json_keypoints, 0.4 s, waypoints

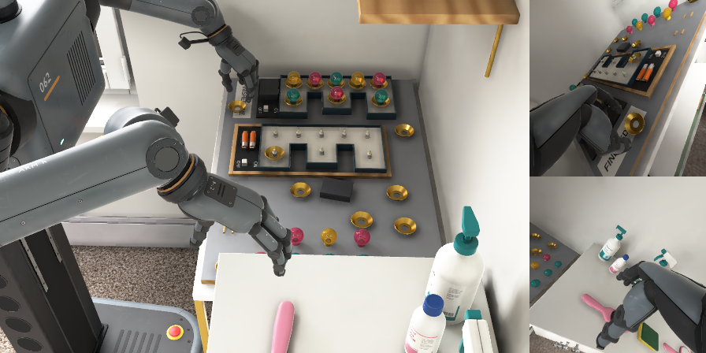R 449 -241 1163, -1 -1 -100, 100 1 -1, 96, tips 17 -13 122, 29 106 123, 6 107 125, -18 107 121. L 299 488 839, 0 0 -100, -92 40 0, 30, tips 17 -14 124, 26 -78 125, 6 -44 75, -13 -40 66. Camera 586 -766 1850, -13 68 -72, 99 15 -3
{"right": {"points": [450.7, -239.7, 1282.6, 391.3, -241.0, 1163.3, 507.3, -240.4, 1161.9], "thumb": [16.9, -12.7, 121.9], "index": [29.1, 106.0, 123.5], "middle": [5.6, 107.1, 124.6], "ring": [-18.0, 106.9, 121.1]}, "left": {"points": [298.3, 487.8, 958.9, 275.6, 498.1, 838.9, 321.5, 477.9, 839.0], "thumb": [16.7, -14.3, 123.6], "index": [26.4, -78.0, 125.2], "middle": [5.6, -44.0, 74.8], "ring": [-13.1, -40.2, 66.2]}}

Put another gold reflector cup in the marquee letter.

{"right": {"points": [450.9, -239.7, 1282.4, 391.5, -241.0, 1163.2, 507.5, -240.4, 1161.8], "thumb": [16.8, -12.7, 121.9], "index": [29.1, 105.9, 123.5], "middle": [5.6, 107.0, 124.6], "ring": [-18.0, 106.8, 121.1]}, "left": {"points": [291.3, 476.2, 944.7, 271.7, 484.7, 823.9, 319.0, 464.2, 825.7], "thumb": [16.7, -13.3, 123.6], "index": [26.4, -79.0, 125.1], "middle": [5.6, -44.0, 74.9], "ring": [-13.1, -40.2, 65.9]}}
